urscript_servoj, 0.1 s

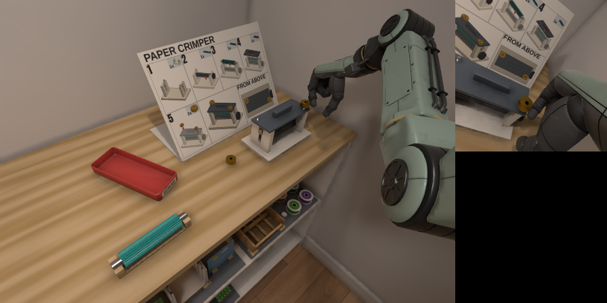R joints 20 26 82 24 -80 -40, 700 -126 125, 0 0 -100, 93 36 0, 19, tips 19 28 149, 20 80 149, 8 52 90, -14 48 79. Torso joints 740. Base. Camera 122 191 513, 72 -7 -69, -8 -100 2
servoj([0.3527, 0.4466, 1.4397, 0.4180, -1.3899, -0.6894])
rq_move(212)
set_thumb([0.019, 0.028, 0.149])
set_index([0.020, 0.080, 0.149])
set_middle([0.008, 0.052, 0.090])
set_ring([-0.014, 0.048, 0.079])
set_torso([0.740])
set_base([0.000, 0.000, 0.0000])

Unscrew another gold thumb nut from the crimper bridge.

servoj([0.3309, 0.4720, 1.3972, 0.4066, -1.3636, -0.6781])
rq_move(207)
set_thumb([0.020, 0.028, 0.149])
set_index([0.019, 0.085, 0.150])
set_middle([0.007, 0.052, 0.089])
set_base([0.000, 0.000, 0.0002])
